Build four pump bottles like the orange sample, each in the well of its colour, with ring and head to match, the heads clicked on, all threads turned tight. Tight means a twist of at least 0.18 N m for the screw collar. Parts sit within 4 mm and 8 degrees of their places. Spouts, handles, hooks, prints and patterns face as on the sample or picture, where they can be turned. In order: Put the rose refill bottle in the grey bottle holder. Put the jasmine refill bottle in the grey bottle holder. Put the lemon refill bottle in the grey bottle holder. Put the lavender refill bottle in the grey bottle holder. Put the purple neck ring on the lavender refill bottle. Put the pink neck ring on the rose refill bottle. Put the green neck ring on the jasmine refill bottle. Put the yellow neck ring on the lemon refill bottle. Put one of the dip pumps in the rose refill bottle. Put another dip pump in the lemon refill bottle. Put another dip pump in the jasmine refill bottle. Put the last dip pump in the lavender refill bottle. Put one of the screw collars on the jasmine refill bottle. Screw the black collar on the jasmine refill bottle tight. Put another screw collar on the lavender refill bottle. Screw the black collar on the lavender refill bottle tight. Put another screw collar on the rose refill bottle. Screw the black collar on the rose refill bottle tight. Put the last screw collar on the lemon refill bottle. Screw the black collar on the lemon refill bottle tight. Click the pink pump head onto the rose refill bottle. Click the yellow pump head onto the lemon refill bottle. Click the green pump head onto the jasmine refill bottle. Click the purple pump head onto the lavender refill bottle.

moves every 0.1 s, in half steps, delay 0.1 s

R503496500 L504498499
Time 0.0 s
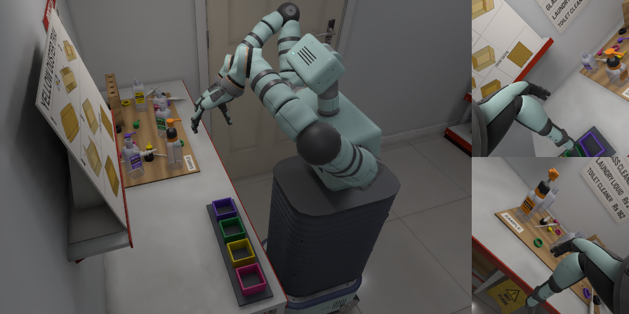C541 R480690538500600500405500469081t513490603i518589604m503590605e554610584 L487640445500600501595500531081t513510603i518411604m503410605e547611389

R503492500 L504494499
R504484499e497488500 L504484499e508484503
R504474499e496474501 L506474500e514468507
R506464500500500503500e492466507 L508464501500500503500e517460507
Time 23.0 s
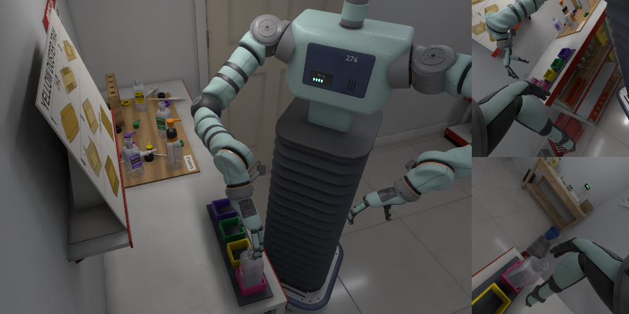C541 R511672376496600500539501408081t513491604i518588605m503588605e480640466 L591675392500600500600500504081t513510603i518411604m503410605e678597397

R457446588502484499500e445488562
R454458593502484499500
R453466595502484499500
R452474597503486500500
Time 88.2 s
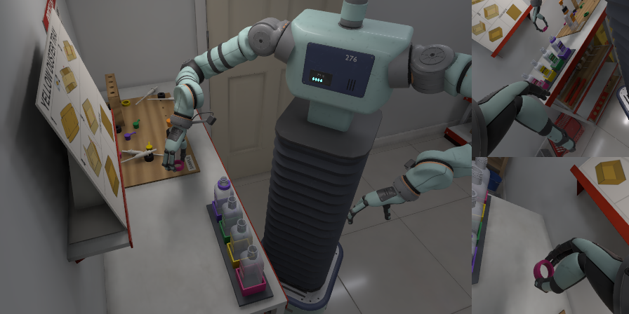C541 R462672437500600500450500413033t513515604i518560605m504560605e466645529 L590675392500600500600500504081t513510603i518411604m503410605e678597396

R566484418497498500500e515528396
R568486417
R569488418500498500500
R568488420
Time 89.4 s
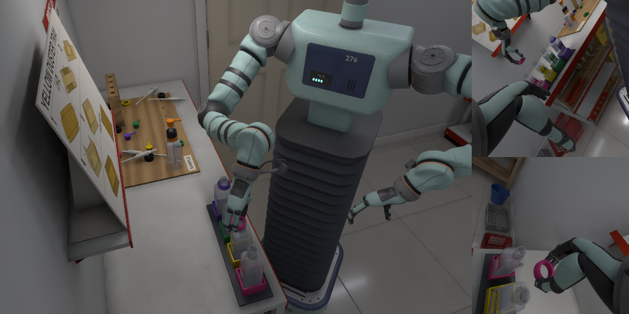C541 R507667379499600500453500412033t513515604i518560605m504560605e488646465 L590675392500600500600500504081t513510603i518411604m503410605e678597397

R529510464
R512506484
R502500499497500500500
hold
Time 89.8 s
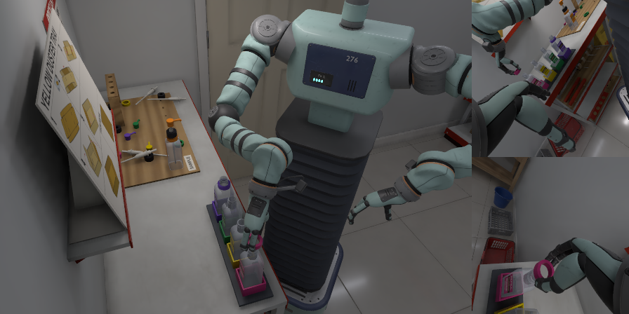C541 R515669369500600500454500411033t513515604i518560605m504560605e495643457 L591675392500600500600500504081t513510603i518411604m503410605e678597397

hold
hold
hold
R497498505
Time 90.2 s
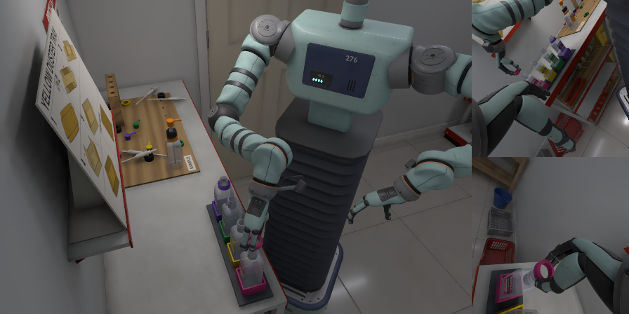C541 R514669370499600499454499411033t513515604i518560605m504560605e495643457 L590675392500600500600500504081t513510603i518411604m503410605e678597397

hold
hold
hold
R498512504
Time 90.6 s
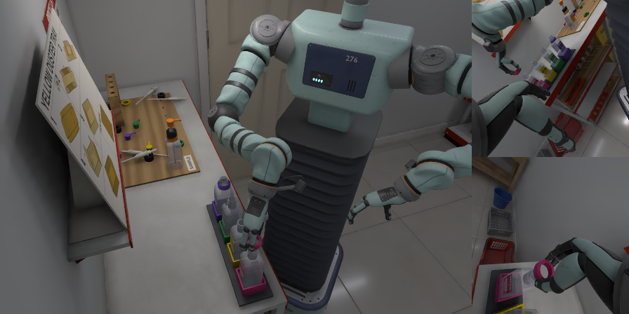C541 R514669370499600499454499411033t513515604i518560605m504560605e495643457 L591675392500600500600500504081t513510603i518411604m503410605e678597397

R498526504500500497500
R498532504
R497534503
R498532504
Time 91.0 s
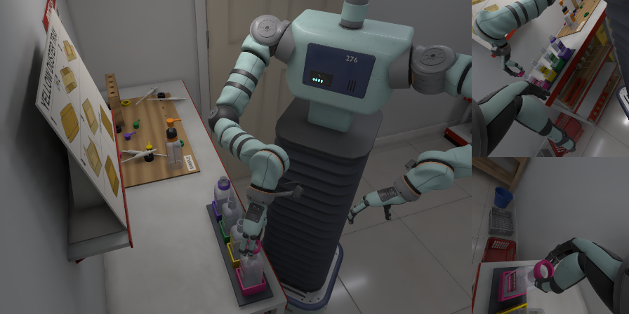C541 R514675370501600500454500411033t513515604i518560605m504560605e495645459 L591675392500600500600500504081t513510603i518411604m503410605e678597397

R498530504
R500524503
R500516503
R498508504
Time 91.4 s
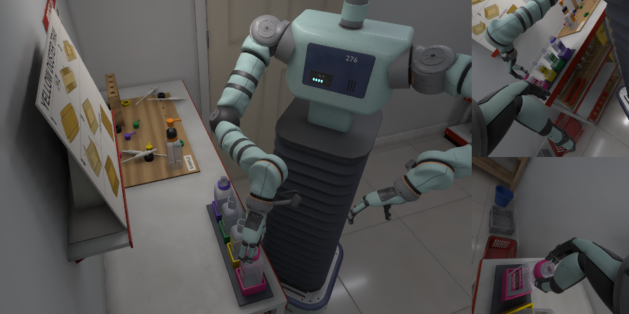C541 R514682370501600500454500411033t513515604i518560605m504560605e495647460 L590675392500600500600500504081t513510603i518411604m503410605e678597397

hold
hold
Rt501509499i499494499m500497500
R500496503t500503500i500498500m500499500
Rt500499500i500501500m500501500
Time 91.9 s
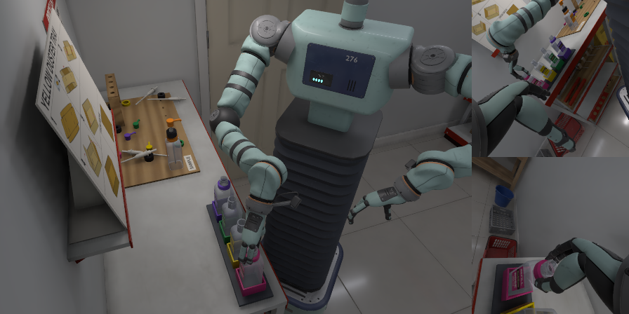C541 R514683370501600499454500411033t513515605i518560605m504560605e495648460 L591675392500600500600500504081t513510603i518411604m503410605e678597397

Rt500499500i500501500
Rt500498500i500502500m500502500
Rt500498500i500502500m500503500
Rt500495500i500506500m500506500
Rt500497500m500506500
Rt500499500
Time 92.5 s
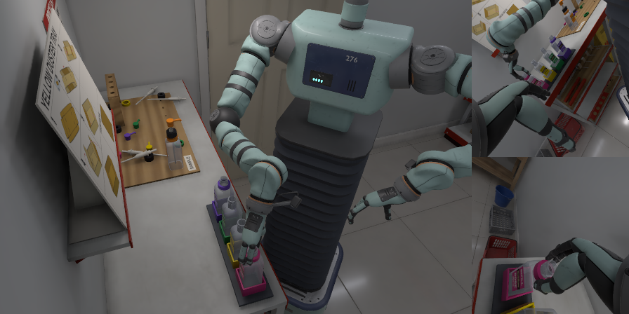C541 R514683370501600499454500411040t513511605i518564605m503564605e496648460 L591675392500600500600500504081t513510603i518411604m503410605e678597397

hold
hold
hold
R498474504500498500500t500495500i500505500m500505500
R495454507500494500500t500490500i500511500m500511500e485484498
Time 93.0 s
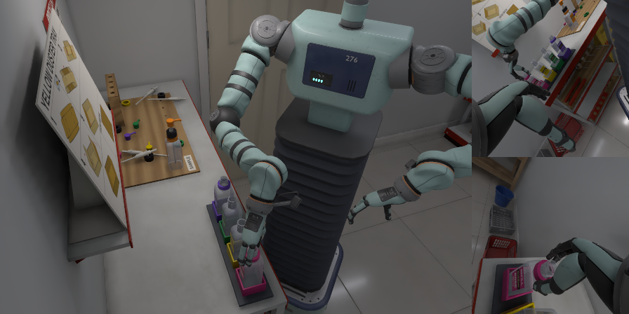C541 R514682370501600500454500411045t513510605i518568605m503568605e496648460 L591675392500600500600500504081t513510603i518411604m503410605e678597397

R487450519500490500500t500487500i500514500m500513500e471484507
R475452535500488500500m500510500
R460458554500486500500
R448466572500484500500
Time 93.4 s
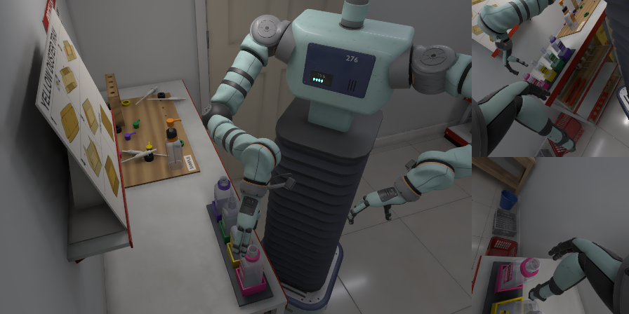C541 R510672375500600499462499408071t513498605i518582605m503581605e490646463 L591675392500600500600500504081t513510603i518411604m503410605e678597397

R443480584502486499500
R444490591502486499500
R448498593503488500500
R453504595503488500500
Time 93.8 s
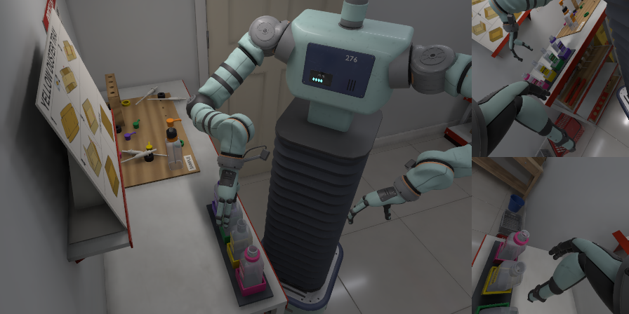C541 R498668394501600499472499404073t513497605i518582605m503582605e477648479 L590675392500600500600500504081t513510603i518411604m503410605e678597397

R455508595500488500500
R460512597500490500500
R464514598503490500500
R468516600503490500500
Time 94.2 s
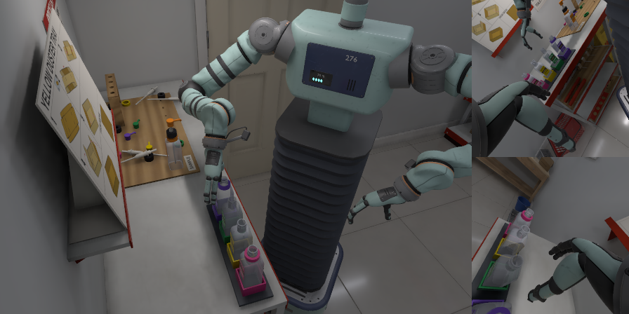C541 R489671415500600499481499402073t513497605i518582605m503582605e468648501 L590675392500600500600500504081t513510603i518411604m503410605e678597397

R473520600502490499500
R479524601502490499500
R483524600500490500500
R486526600500490500500e515472614
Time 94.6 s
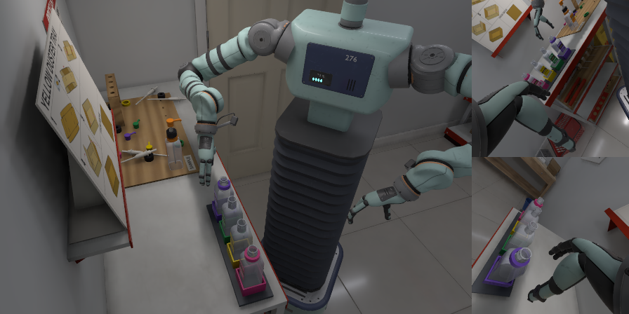C541 R484676437500600499488499401073t513497605i518582605m503582605e465644527 L590675392500600500600500504081t513510603i518411604m503410605e678597396

R491530599503488500500e523468608
R496532599503488500500e528460605
R501532598500488500500e536456599
R502536597500488500500e541456589
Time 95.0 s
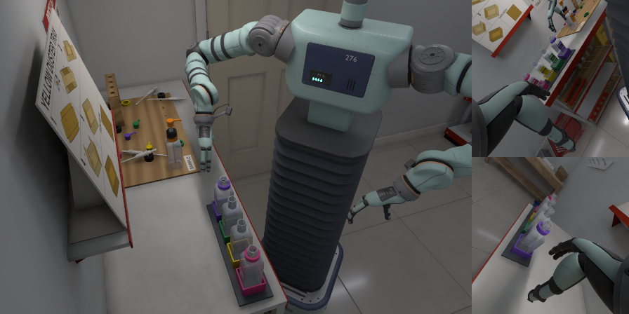C541 R482683458500600499498499400073t513497605i518582605m503582605e470637552 L590675392500600500600500504081t513510603i518411604m503410605e678597396

R505542591501486502500e539456575
R507546581503484500500e533462556
R506544559503484500500e520476533
R504536531500488500500e508488515
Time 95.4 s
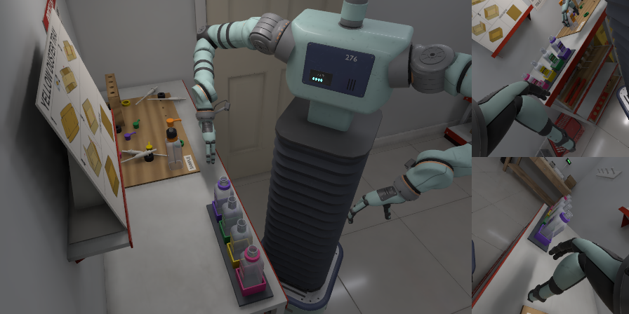C541 R483692477500600500509500400073t513497605i518582605m503582605e479627569 L590675392500600500600500504081t513510603i518411604m503410605e678597396

R502518514500494500500
R500504503
hold
hold
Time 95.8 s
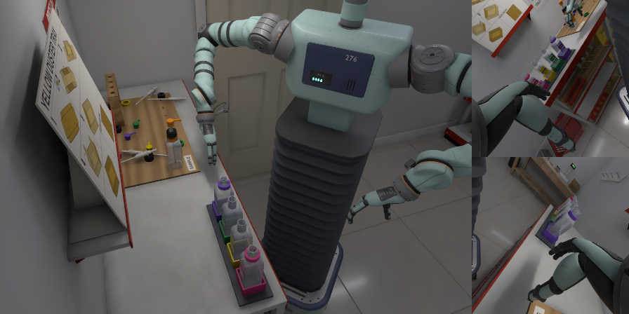C541 R483696480500600500513499401073t513497605i518582605m503582605e480626571 L590675392500600500600500504081t513510603i518411604m503410605e678597396

hold
hold
R503496500
hold
R502498499
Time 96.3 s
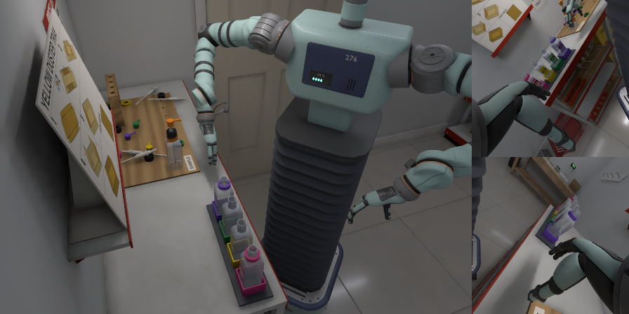C541 R484696480500600500513500401073t513497605i518582605m503582605e480626571 L590675392500600500600500504081t513510603i518411604m503410605e678597396

hold
R500496500500498500500
hold
R501498502 B498497500
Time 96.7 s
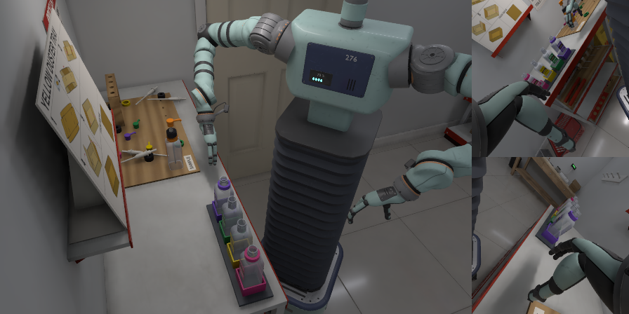C541 R484696480500600500514500401073t513497605i518582605m503582605e479626570 L590675392500600500600500504081t513510603i518411604m503410605e678597396

B491490500
B481480500
B473471500
B466464500
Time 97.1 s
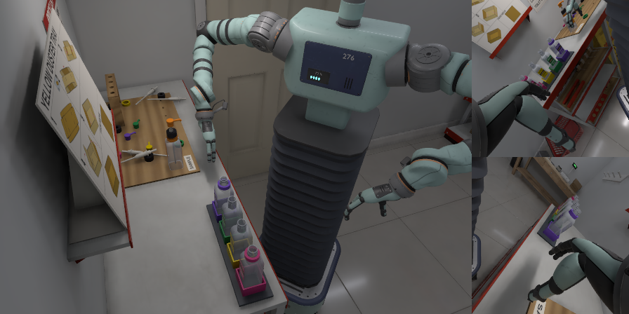C541 R482696486500600501514501401073t513497605i518582605m503582605e477626576 L588676398500600501600500504081t513510603i518411604m503410605e676597402

B461459500
B460458500
B462459500
B466463500
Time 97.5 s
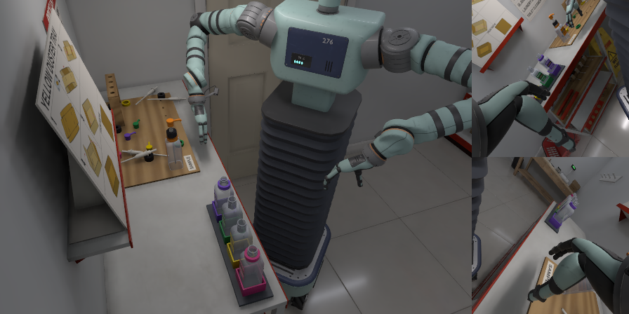C541 R473696512500600499514499401073t513497605i518582605m503582605e470625599 L579674425500600499600500504081t513510603i518411604m503410605e668597425

B473471500
B481480500
B490489500
hold
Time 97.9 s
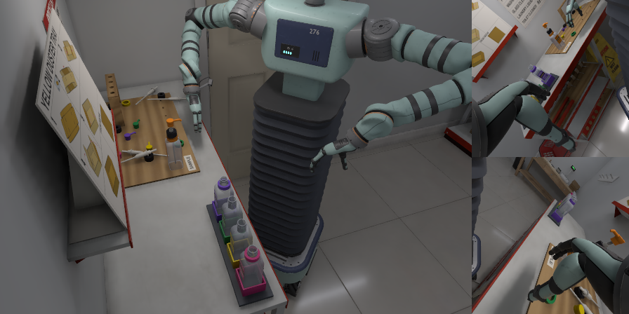C541 R467696527500600499514499401073t513497605i518582605m503582605e464626616 L574674440500600499600500504081t513510603i518411604m503410605e662597442

hold
hold
hold
hold
